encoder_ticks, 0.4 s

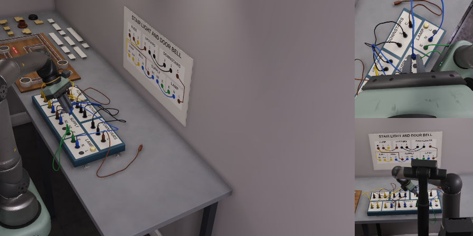R joints -21 -6 27 114 -26 80 110, 330 183 148, 28 -40 -87, -83 -56 0, 11. Torso joints 341. Base. Camera -151 -1177 1168, 49 64 -59, 83 -55 9
1813,1980,2358,3346,1751,2953,3300,11,341,0,0,2048

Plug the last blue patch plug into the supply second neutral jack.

1752,1985,2443,3471,1598,2862,3367,0,341,0,0,2048
